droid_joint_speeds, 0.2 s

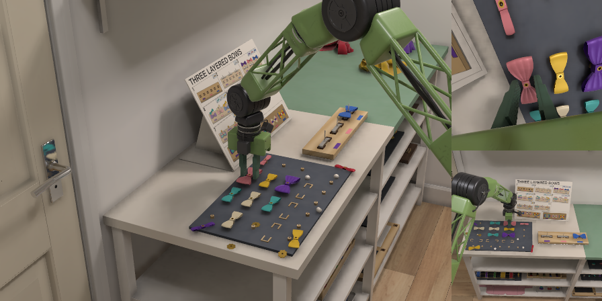R joints -4 46 90 0 43 69, 937 62 16, 0 0 -100, -90 -43 0, 27. Torso joints 533. Base. Camera -325 1056 910, 72 -52 -45, -60 -80 -3

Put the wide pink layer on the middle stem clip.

[0.00, 0.01, 0.00, 0.00, -0.01, 0.00, 0.74, 0.000, 0.000, 0.000, 0.00]
